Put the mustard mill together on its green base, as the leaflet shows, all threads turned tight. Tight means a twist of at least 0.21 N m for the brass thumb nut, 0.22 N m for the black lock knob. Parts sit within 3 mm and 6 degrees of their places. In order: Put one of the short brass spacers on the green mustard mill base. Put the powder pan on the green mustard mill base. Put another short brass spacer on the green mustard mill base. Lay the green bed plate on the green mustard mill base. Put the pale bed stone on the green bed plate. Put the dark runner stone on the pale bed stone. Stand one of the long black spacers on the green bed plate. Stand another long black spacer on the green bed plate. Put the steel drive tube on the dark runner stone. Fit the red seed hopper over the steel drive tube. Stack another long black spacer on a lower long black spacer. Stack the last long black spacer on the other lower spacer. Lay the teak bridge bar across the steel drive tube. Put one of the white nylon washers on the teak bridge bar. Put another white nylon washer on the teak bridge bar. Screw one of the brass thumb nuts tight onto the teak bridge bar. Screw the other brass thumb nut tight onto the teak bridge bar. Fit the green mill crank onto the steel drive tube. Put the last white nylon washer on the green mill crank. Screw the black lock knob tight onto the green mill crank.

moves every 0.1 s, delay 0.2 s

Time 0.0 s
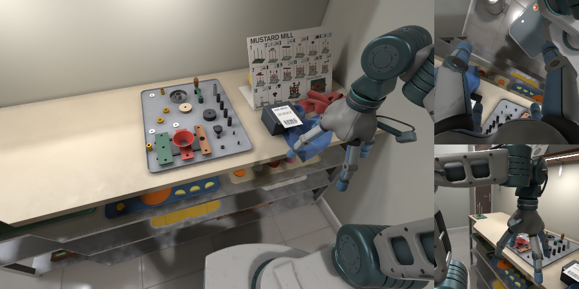C550 R571604333500600500400500498160t500407658i593500658m500593658r407500658e579547265 E499550

hold
E509498
E532494
E565488
E597483
E621479
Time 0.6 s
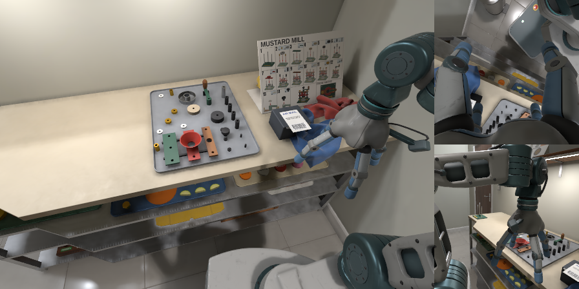C549 R578604327500600500400500506160t500407658i593500658m500593658r407500658e582548258 E504549

E632477
E629477
E611480
E581485
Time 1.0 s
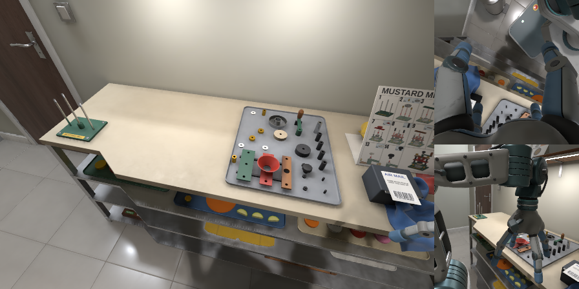C543 R615606274500600500417500555160t500407658i593500658m500593658r407500658e584549213 E534544

E546491
hold
hold
hold
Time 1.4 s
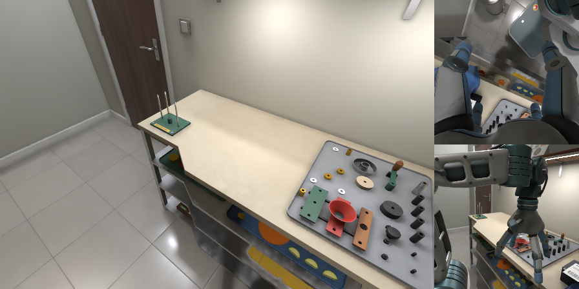C540 R623607232500600500440500580160t500407658i593500658m500593658r407500658e573551185 E554540

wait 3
E503501
E517503
E541506
E571511
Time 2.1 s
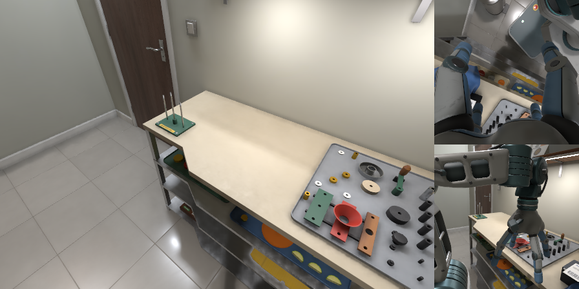C540 R623607230500600500442500581160t500407658i593500658m500593658r407500658e572551183 E555540

E600515
E625519
E644521
E656523
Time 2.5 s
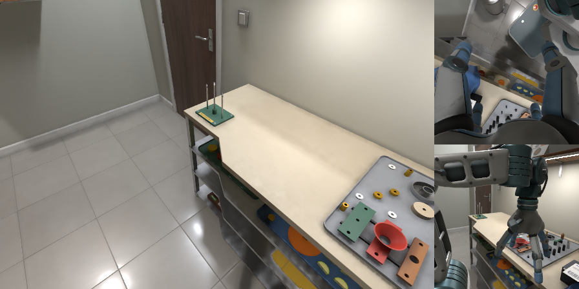C542 R619606198500600500465500594160t500407658i593500658m500593658r407500658e557550167 E570542

E660524
E657524
E645522
E627519
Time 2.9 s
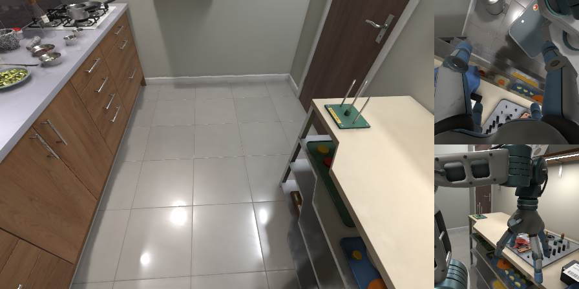C548 R573604133500600500530500595160t500407658i593500658m500593658r407500658e506548146 E608548

E602515
E572511
E541506
hold
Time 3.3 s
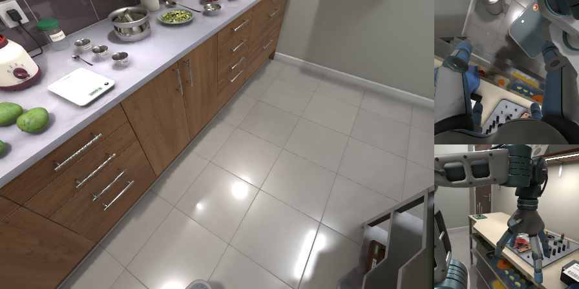C553 R505603110500600500578500562160t500407658i593500658m500593658r407500658e457546159 E642553

hold
hold
hold
hold
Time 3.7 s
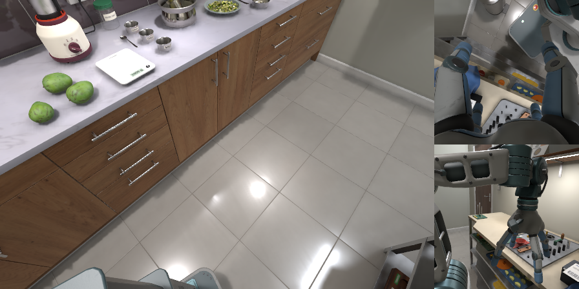C554 R488602111500600500586500550160t500407658i593500658m500593658r407500658e447546166 E650554

hold
R500499500
R500495500e500495500
R500488500e500488500
R500481500e499481500
R500475500e497477498
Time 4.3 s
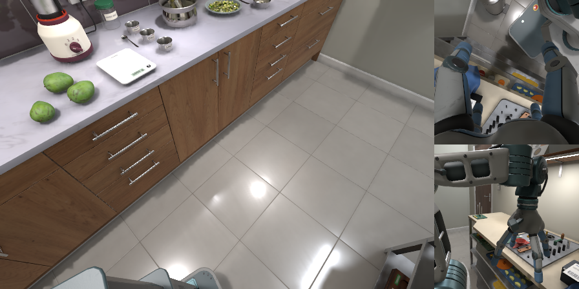C554 R488602111500600500587500550160t500407658i593500658m500593658r407500658e447546166 E650554

R500471500e496476498
R500473500e498477499
R500477500e500478501
R500478500e500478501
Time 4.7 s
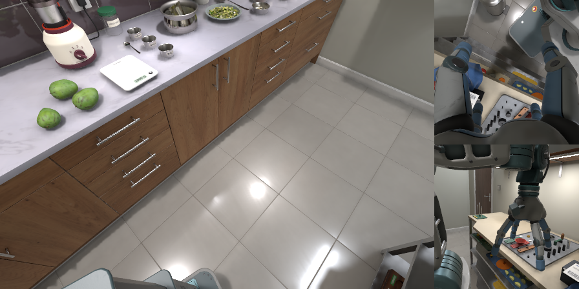C554 R488601111500600499587501550160t500407658i593500658m500593658r407500658e446545166 E650554

R500477500e501478501
R500477501e502478500
R500481500e504479501
R500488500e505485503
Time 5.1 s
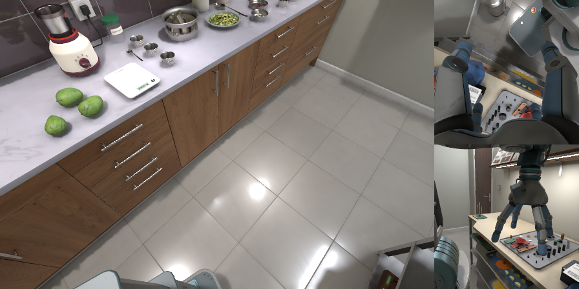C554 R488601111500600499587501550160t500407658i593500658m500593658r407500658e445545166 E650554

hold
hold
hold
hold
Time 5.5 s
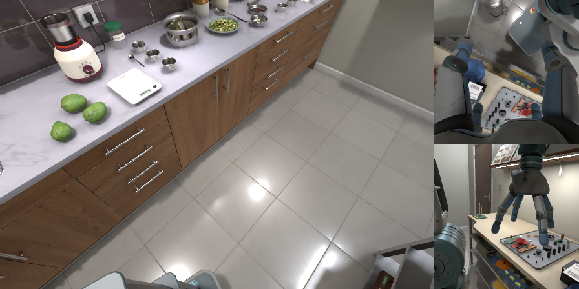C554 R488602111500600500586500550160t500407658i593500658m500593658r407500658e447546167 E650554

hold
E493500
E479500
E458499
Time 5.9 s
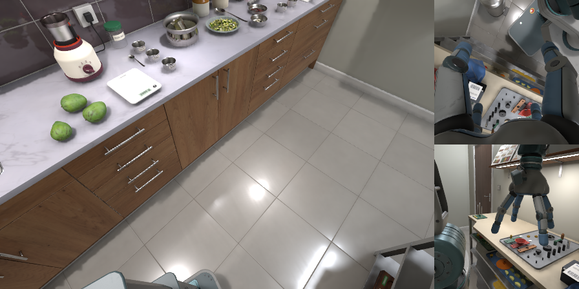C554 R488602111500600500586500550160t500407658i593500658m500593658r407500658e447546166 E650554

E434499
E411498
E389498
E369497
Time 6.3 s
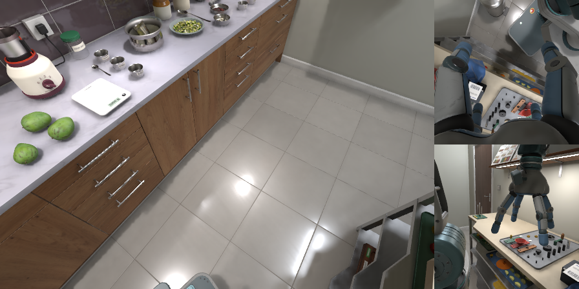C554 R513602111500600500574500567160t500407658i593500658m500593658r407500658e462546157 E638554

E353497
E340497
E330497
E325497
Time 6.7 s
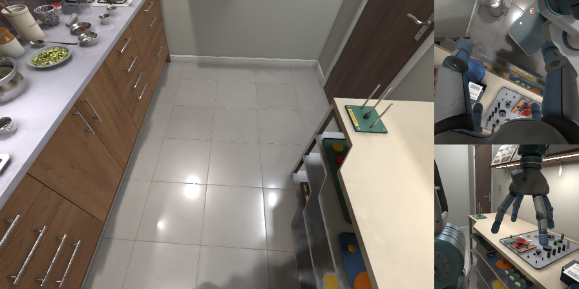C553 R579602138500600500525500597160t500407658i593500658m500593658r407500658e510546148 E605554

E323497
E326497
E332497
E342497
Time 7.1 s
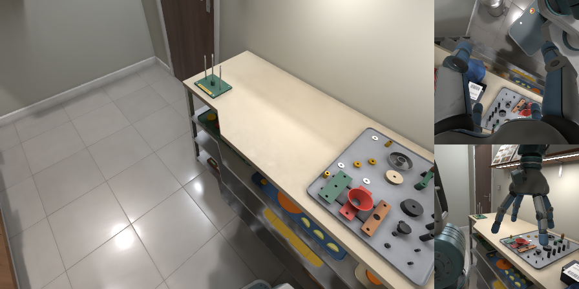C552 R623603221500600500450500586160t500407658i593500658m500593658r407500658e567546180 E560553

E356497
E373498
E393498
E416499
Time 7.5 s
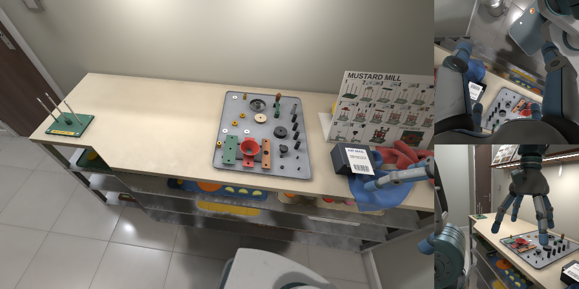C552 R602603302500600500406500534160t500407658i593500658m500593658r407500658e586547235 E520552

E440499
E465499
hold
hold
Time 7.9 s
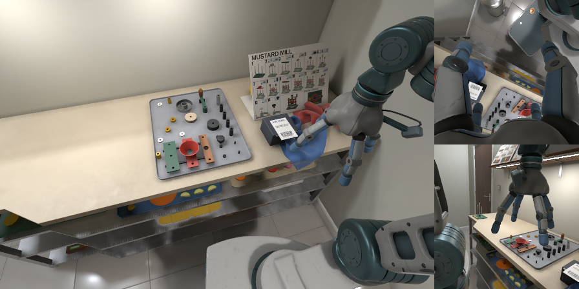C551 R570603334500600500400500498160t500407658i593500658m500593658r407500658e579547265 E499552

hold
hold
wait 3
B498500505
B494500513
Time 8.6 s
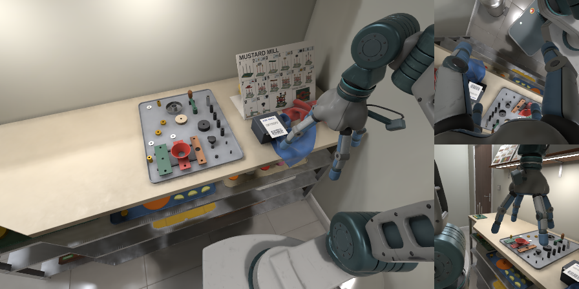C551 R567603336500600500400500495160t500407658i593500658m500593658r407500658e578547268 E497552

B490500524
R499499500 B486500534
B482499543
B478499551
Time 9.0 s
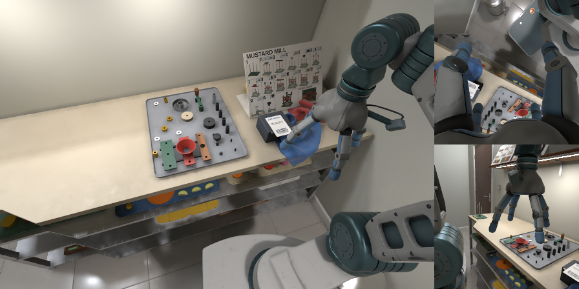C551 R567603336500600500400500495160t500407658i593500658m500593658r407500658e578547268 E497552

B474499557
B472498563
B470498570
R499500500 B468498573
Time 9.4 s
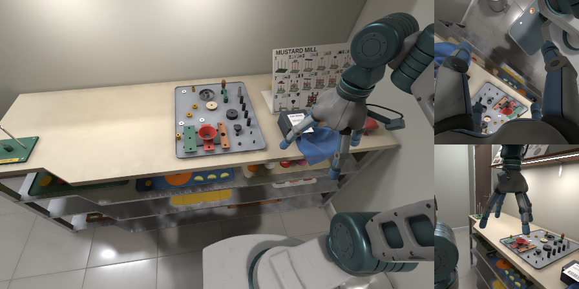C551 R567603336500600500400500495160t500407658i593500658m500593658r407500658e579547269 E497552

B467498575
B466497577
B466497577
B466498575
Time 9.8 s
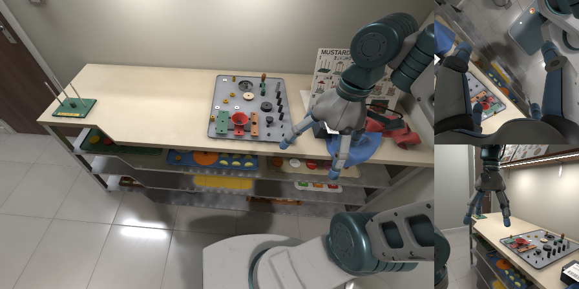C551 R566603336500600500400500495160t500407658i593500658m500593658r407500658e579547269 E497552

B468498572
B470498570
B471498565
B474498558
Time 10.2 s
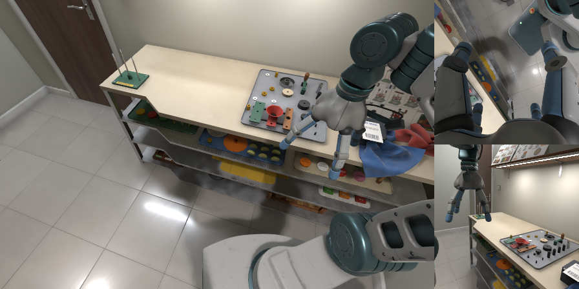C551 R566603336500600500400500495160t500407658i593500658m500593658r407500658e579547269 E497552

B477498551
B481499542
B485499533
R501500500 B489499525
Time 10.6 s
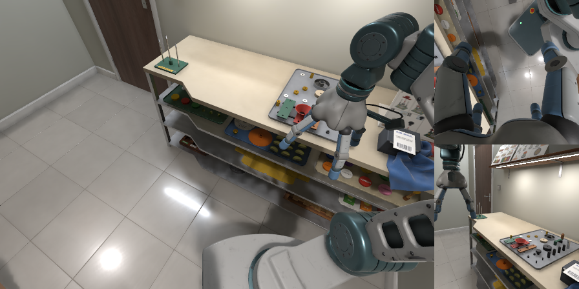C551 R566603336500600500400500494160t500407658i593500658m500593658r407500658e578547269 E497552

B493499516
R501500500 B498499507
B505499507
B515500516
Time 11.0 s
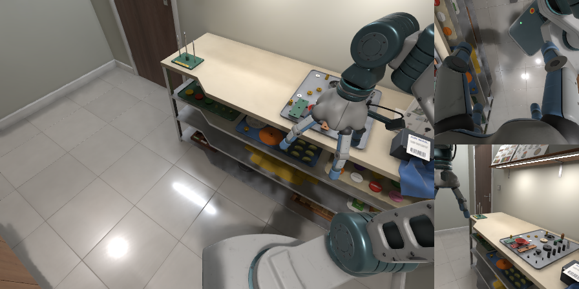C551 R567603336500600500400500495160t500407658i593500658m500593658r407500658e578547269 E497552

R500501502 B526500529
R499501503 B535501541
B544502551
B551503558
